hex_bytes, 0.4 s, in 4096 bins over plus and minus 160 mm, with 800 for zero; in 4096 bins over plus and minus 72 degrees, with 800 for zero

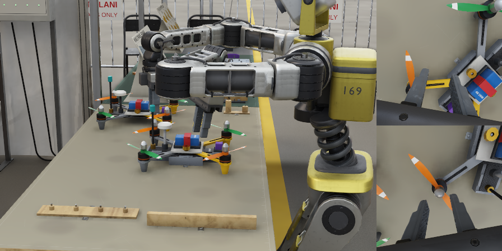R -107 492 1875, 0 100 0, 30 0 -95, 34. L 34 494 1633, -17 99 2, -44 -10 89, 34. Base. Camera 619, 0 28 96, 100 0 0

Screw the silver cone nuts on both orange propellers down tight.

800800800800800800AFE58165B77789C75668EB10800800800
